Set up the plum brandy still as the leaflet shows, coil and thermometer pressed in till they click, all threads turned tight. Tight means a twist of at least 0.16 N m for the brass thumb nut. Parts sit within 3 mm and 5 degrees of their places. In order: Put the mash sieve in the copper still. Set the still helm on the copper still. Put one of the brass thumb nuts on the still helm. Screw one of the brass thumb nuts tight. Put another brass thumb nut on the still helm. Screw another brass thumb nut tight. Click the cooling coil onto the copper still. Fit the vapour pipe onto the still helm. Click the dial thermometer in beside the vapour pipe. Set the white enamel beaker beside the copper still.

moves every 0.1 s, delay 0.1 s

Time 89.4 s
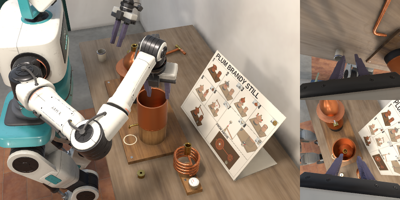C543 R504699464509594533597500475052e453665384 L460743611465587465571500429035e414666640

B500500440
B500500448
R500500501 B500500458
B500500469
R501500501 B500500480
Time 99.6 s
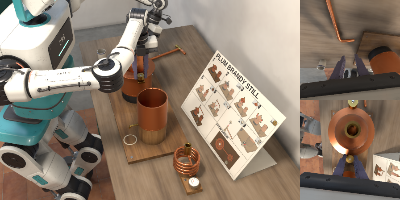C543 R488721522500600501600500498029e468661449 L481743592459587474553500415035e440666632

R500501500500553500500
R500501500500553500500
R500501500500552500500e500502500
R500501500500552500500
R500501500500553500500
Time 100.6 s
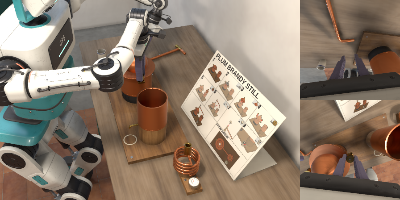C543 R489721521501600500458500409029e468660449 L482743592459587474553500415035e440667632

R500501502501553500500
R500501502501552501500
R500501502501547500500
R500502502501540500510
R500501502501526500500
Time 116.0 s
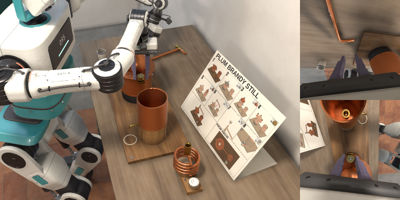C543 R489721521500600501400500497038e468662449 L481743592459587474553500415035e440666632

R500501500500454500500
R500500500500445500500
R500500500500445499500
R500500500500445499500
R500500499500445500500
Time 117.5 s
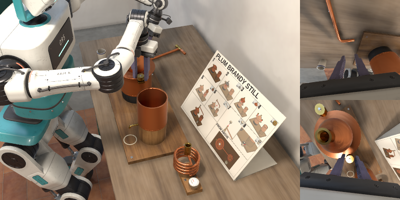C543 R488722521500600500599500483038e468661449 L481743592459587474553500415035e440666632

R500500500500444500500
R500500500500444499500
R500500500500445499500
R500500500500445500500
R500500500500445500500
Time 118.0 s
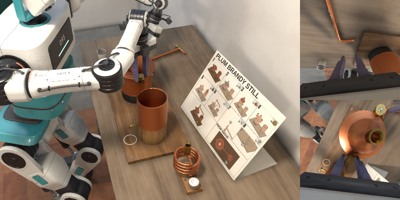C543 R488721521501600500564499577038e468661449 L481743592459587474553500415035e440666632

R500500500500445500500
R500500500500445500500
R500500500499445500500
R500500500499445500500e499504500
R500500500500446500500 Le500501500
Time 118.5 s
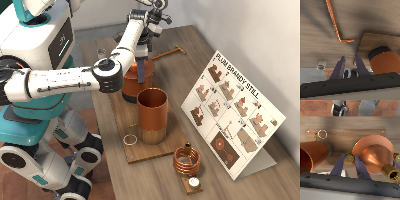C543 R488721521500600500466500594038e468662449 L481743592459587474553500415035e440667632

R500500500500451500500
R500499500500459499462
R500501500500474499500
R501500500500488500500
hold
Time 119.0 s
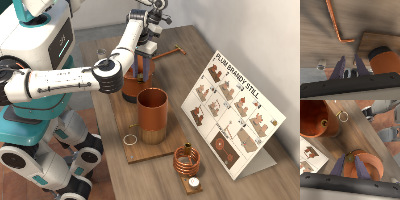C543 R489722521500600500413500549038e468662449 L481743592458587474553500415035e440666632

hold
hold
hold
R500500500500523500500
R500500500500546500500
R500500500500554500500
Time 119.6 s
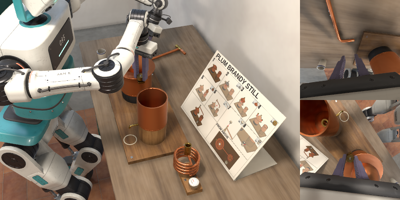C543 R488722521500600500426500567029e468661449 L481743592459587474553500415035e440666632

R500500500500555500500e500502500
R500500500500556500500
R500500500500555500500
R500500500500555500500
R500500501500555500500
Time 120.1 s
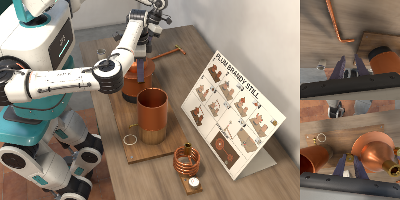C543 R489722521500600500520500598029e468662449 L481743592459587474553500415035e440667632

R500500501500555500500
R500500501501556500500
R500500501501556500500
R500500501501555500500e501503502
R501500502501555500500
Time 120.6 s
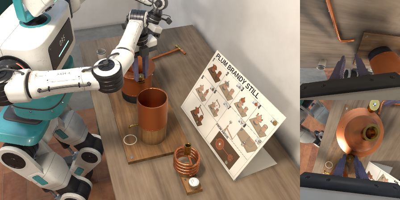C543 R488722521500600500595500532029e468662449 L481743592459587474553500415035e440666632

R501500502501555500500
R501500502501555500500
R501500502501556500500
R501500502501556500500
R502500502501555500500
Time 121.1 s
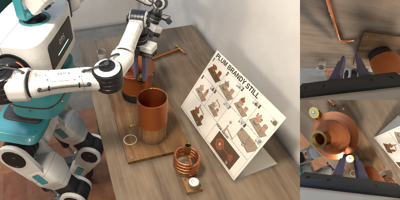C543 R488722521500600500576500434029e468662449 L481743592459587474553500415035e440665632

R502500501501555500500
R502500501501556500500
R502500501501556500500
R502500501500555499500
R502500501500555499500
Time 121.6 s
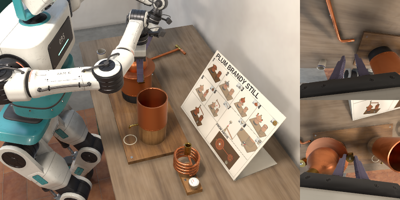C543 R488722521500600500482500402029e468662450 L481743592459587474553500415035e440665632

R502500500501556500500
R502500500500556500500
R502500500500554500500
R502500500500549499500
R502500500500541500510
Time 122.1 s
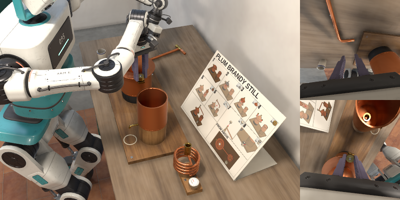C543 R488722522500600501407500464029e468661449 L481743592459587474553500415035e440665632

R501500500500526500509
R501500500500512499500
R501500499500504500500
hold
R500500500
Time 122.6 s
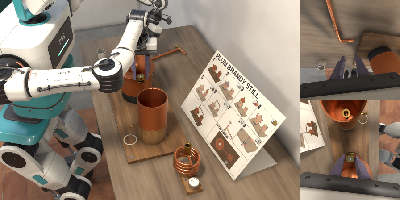C543 R489722521500600501400500497038e468661449 L481743592459587474553500415035e440665632

hold
hold
hold
R500500500500477500500
R500500500500454500500
R500500500500445499500
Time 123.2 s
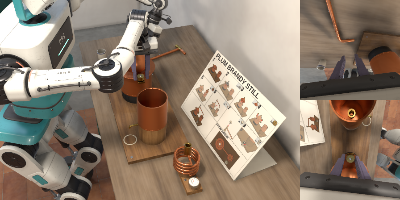C543 R489722521500600501407500464038e468661449 L481743592459587474553500415035e440665632

R500500500500445499500
R500500500500445499500
R500500500500445500500
R500500500500444500500
R500500500500444500500
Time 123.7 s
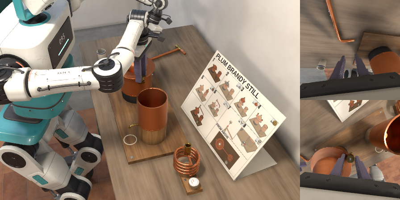C543 R489722521500600501484500401038e468661449 L481743592459587474553500415035e440665632

R500500500500445499500
R500500500500445499500
R500500500500445500500
R500500500500445500500
R500500500500445500500
